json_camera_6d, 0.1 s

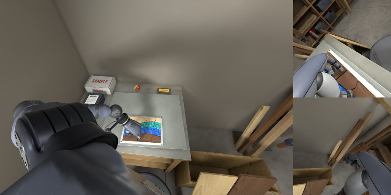R 559 173 244, 0 64 77, 64 -59 49, 96, tips 15 -12 123, 21 106 124, 4 106 125, -13 107 122, -28 104 102. L -74 242 700, 0 64 77, -91 -32 27, 33, tips 16 -13 124, 15 -77 125, 6 -45 63, -10 -43 56, -22 -42 51. Head 40 50. Camera 736, 0 -64 -77
{"right": {"position": [0.559, 0.173, 0.244], "rotation": [-0.766, -0.493, 0.413, 0.643, -0.586, 0.492], "gripper": 0.096, "thumb": [0.015, -0.012, 0.123], "index": [0.021, 0.106, 0.124], "middle": [0.004, 0.106, 0.125], "ring": [-0.013, 0.107, 0.122], "little": [-0.028, 0.104, 0.102]}, "left": {"position": [-0.074, 0.242, 0.700], "rotation": [-0.421, 0.696, -0.582, -0.907, -0.323, 0.270], "gripper": 0.033, "thumb": [0.016, -0.013, 0.124], "index": [0.015, -0.077, 0.125], "middle": [0.006, -0.045, 0.063], "ring": [-0.010, -0.043, 0.056], "little": [-0.022, -0.042, 0.051]}, "head": [0.699, 0.873]}

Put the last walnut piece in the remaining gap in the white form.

{"right": {"position": [0.559, 0.173, 0.244], "rotation": [-0.766, -0.493, 0.413, 0.643, -0.586, 0.492], "gripper": 0.096, "thumb": [0.015, -0.012, 0.123], "index": [0.021, 0.106, 0.124], "middle": [0.004, 0.106, 0.125], "ring": [-0.013, 0.107, 0.122], "little": [-0.028, 0.104, 0.102]}, "left": {"position": [-0.074, 0.240, 0.698], "rotation": [-0.421, 0.696, -0.581, -0.907, -0.324, 0.268], "gripper": 0.035, "thumb": [0.016, -0.013, 0.124], "index": [0.015, -0.080, 0.125], "middle": [0.006, -0.045, 0.063], "ring": [-0.010, -0.043, 0.055], "little": [-0.022, -0.042, 0.051]}, "head": [0.698, 0.873]}
